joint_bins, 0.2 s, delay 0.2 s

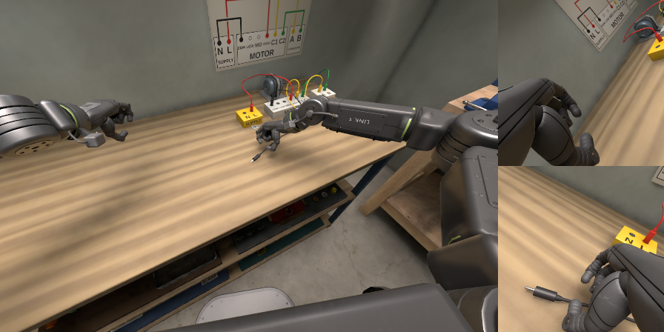R joints 91 49 -102 95 -76 37 -165, 556 -120 29, -20 34 -92, 86 51 0, 14, tips 15 21 90, 14 58 92, 5 36 62, -8 34 56, -18 33 50. L joints 126 73 -120 126 53 -43 58, 531 238 166, 38 -10 -92, -89 24 -39, 14, tips 14 -21 90, 15 -58 92, 5 -37 63, -8 -33 55, -18 -33 50. Torso joints 586. Base. Head -8 50. Camera 130 -10 451, 63 -9 -77, -14 -99 0

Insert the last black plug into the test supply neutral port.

128 127 126 132 122 125 135 30 128 131 127 129 125 126 128 128 128 128 128 128 128 128 128 128 128 128 128 128 128 128 43 128 128 128 128 128 128 128 128 128 128 128 128 128 128 128 128 128 128 128 128 128
